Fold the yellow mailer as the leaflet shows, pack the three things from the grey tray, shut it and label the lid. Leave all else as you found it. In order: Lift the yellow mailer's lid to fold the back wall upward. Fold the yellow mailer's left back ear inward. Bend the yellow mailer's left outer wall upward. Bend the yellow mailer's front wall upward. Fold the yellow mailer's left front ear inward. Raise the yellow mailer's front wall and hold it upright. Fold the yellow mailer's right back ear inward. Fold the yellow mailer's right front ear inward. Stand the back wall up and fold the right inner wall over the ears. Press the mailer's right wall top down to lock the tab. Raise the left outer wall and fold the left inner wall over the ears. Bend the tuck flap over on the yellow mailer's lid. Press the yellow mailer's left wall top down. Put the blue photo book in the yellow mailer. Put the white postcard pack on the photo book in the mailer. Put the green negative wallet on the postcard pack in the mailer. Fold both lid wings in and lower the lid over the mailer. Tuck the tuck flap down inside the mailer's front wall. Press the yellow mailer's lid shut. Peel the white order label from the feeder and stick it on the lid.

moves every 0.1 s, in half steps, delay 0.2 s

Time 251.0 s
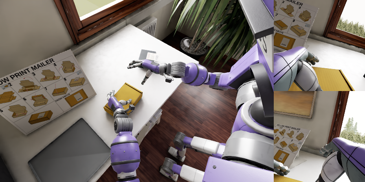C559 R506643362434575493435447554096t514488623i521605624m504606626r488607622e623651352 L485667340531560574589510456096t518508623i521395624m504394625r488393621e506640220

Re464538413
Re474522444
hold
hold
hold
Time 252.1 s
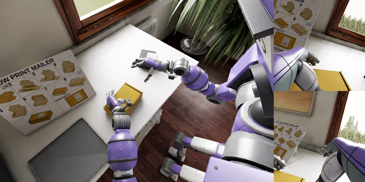C559 R515644369440580494430452554085t515496624i521595627m504598626r488598622e626654346 L483662341536562570590496457077t514495625i521404626m504402625r488402621e499633223

R581506567502498479500t500512500i500489500m500488500r500489500e566450542 L475426466484512491500t500494500i500510500m500512500r500512500
R581508565507500484500t500512500i500489500m500488500r500488500 L479446468486522503500t500493500i500511500m500512500r500512500
R580508561511500494500t500511500i500488500m500488500r500488500 L486470472489528515500t500492500i500511500m500512500r500512500
R575510556518498507500t500510500i500488500m500488500r500488500 L489486476492530520500t500491500i500511500m500511500r500510500
R574510554526498517500t500508500i500495500m500494500r500495500 L489494478492530520500t500497499i500503499m500502499r500505500e488470490
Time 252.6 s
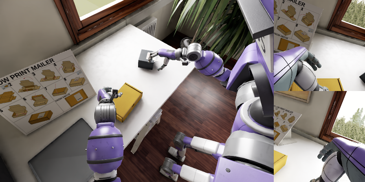C559 R537646387455589496423463551051t515514624i521580626m504580626r488581622e645641354 L477645334547568557585484450048t515484625i521421626m504421625r488421621e490619220

R574512552530500525500t500502500i500496500m500496500r500496500 L490498480492530520500i500502500m500501500
R571510549530500525500t500499500i500499500m500499500e566466456 L492498481494528522500t500500499i500502500m500501500r500501500
R567510548527500523500t500503499i500495499m500498499e552466467 L494500481494528522500t501491499i500507499m500504500
R563510548524500519500t500502500i500499500m501500500e511514453 L494498483494526520500t500500501i500502500m500502500
R566512552527500521500t500503500i500498500m500499500e465566430 L492500483493526518500t500499500i500502500
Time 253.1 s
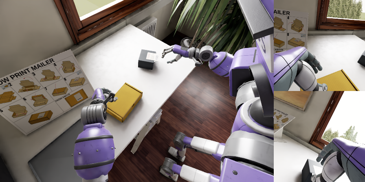C559 R556648401440579515431439539034t515521624i521571626m504570626r488571622e663633343 L475644327545580540571495430034t515478624i521429625m504428625r488429621e488613218

R567510549530498525500t500506499i500496500m500498500e435586430 L492500481494528520500t499502500i500498500
R548506533522498520500t499500500i500501500m500501500 L492498479494528522500
R524504516t500498500i500502500m500501500 L494500479494530522500
L494500481492530522500
L494500481492528522500
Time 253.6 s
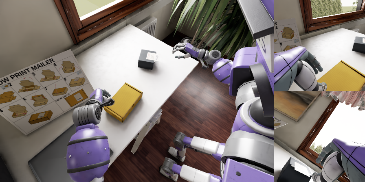C559 R571650413427561530444421524028t515526624i521568625m504569625r488571622e653647331 L473644322537589524551502414031t515476624i521431625m504430625r488429621e487610217

L494500481494530520500
L494500479494530520500
L494498479494530522500
L496500478492528522500
L496500480492530522500
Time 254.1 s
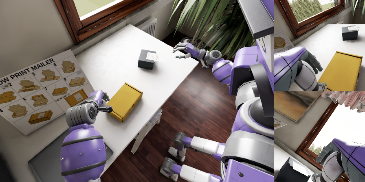C559 R571650413427562530443421524031t515524624i521570625m504570625r488571622e653647331 L471644316524597510525504403031t515476624i521430625m504430625r488429621e486607217

L496500478492530522500
L494500479494530522500
L496500478494528522500
L497500484495522515500
L498500492
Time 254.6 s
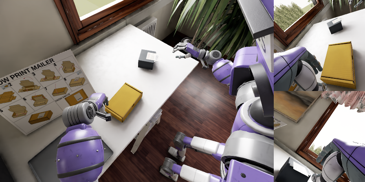C559 R571650413427562530443421524031t515524624i521570625m504570625r488571622e653647331 L469644310505600500498501400031t515476624i521430625m504430625r488429621e486605216

hold
hold
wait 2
R500498500
hold
hold
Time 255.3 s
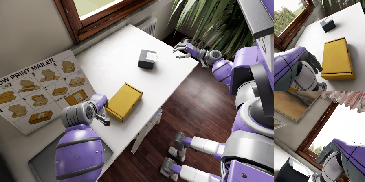C559 R571650413427562530443421524031t515524624i521570625m504570625r488571622e653647331 L468644308500600498491498400031t515476624i521430625m504430625r488429621e486605216

hold
E491500
E468500
E435500
E401500
E375500
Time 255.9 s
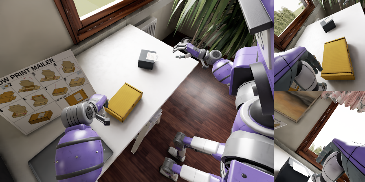C559 R571650413427562530443421524031t515524624i521570625m504570625r488571622e653647331 L468644308500600498491498400031t515476624i521430625m504430625r488429621e486605216

E359500
E358500
E370500
E396500
E432500
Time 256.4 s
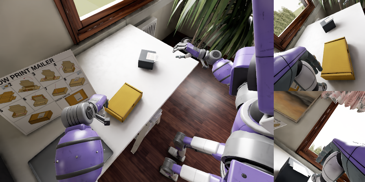C559 R571650413427562530443421524031t515524624i521570625m504570625r488571622e653647331 L468644308500600498491498400031t515476624i521430625m504430625r488429621e486605216

hold
hold
hold
hold
hold
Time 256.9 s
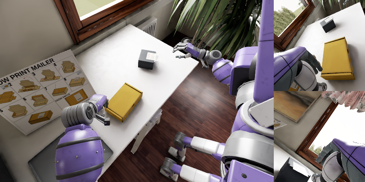C559 R571650413427562530443421524031t515524624i521570625m504570625r488571622e653647331 L468644308500600498491498400031t515476624i521430625m504430625r488429621e486605216

hold
R479522505502500505500
R456542512505500510500
R444552515506500513500
R445550513506500513500
R447544511505500510500
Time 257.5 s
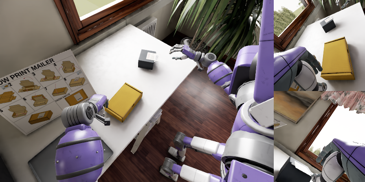C559 R563657415423556531448417521031t515523624i521570625m504570625r488571622e643653331 L468644308500600498491498400031t515476624i521430625m504430625r488429621e486605216

R447536511504500508500
R452522511502500505500
R457510508
R459504509
R463502508
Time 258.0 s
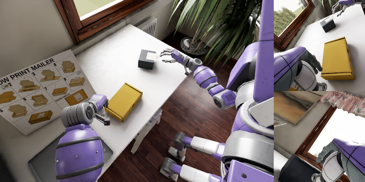C559 R550664418420550533454413518031t515523624i521570625m504570625r488571622e628658333 L468644308500600498491498400031t515476624i521430625m504430625r488429621e486605216

R477500505
hold
hold
R500500500
Rt500502500i500497500m500497500r500497500
Rt500504500i500495500m500495500r500494500
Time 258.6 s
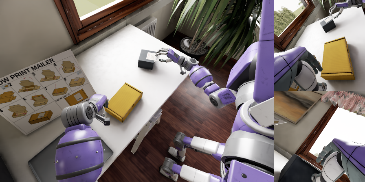C559 R545664419420550533454413519031t515523624i521570625m504570625r488571622e624658335 L468644308500600498491498400031t515476624i521430625m504430625r488429621e486605216

Ri500495500m500495500
Rt500504500i500495500m500495500r500494500
Rt500503500i500495500m500495500r500494500
Rt500503500i500495500m500495500r500494500
Rt500503500i500495500m500495500r500494500
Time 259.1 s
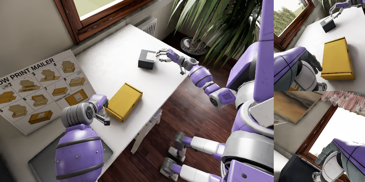C559 R545664420420550533454413519019t515529624i521562625m504563625r488562622e624658335 L468644308500600498491498400031t515476624i521430625m504430625r488429621e486605216

Rt500504500i500495500m500495500r500494500
Rt500504500i500495500m500495500r500494500
Rt500504500i500494500m500495500r500494500
Rt499504500i500494500m500494500
Rt499504500i500498499
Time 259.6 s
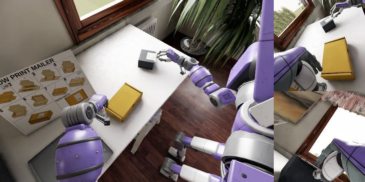C559 R545664419420550533454413519006t516534624i521555626m504555626r488553622e624658335 L468644308500600498491498400031t515476624i521430625m504430625r488429621e486605216

Rt500504500i500500499m500500499
Rt500502500i500498499m500497499r500499499
Rt500506498i500494499m500496498r500496499
Rt501509497i499490498m500494498r500498499
Rt501512496m501494497
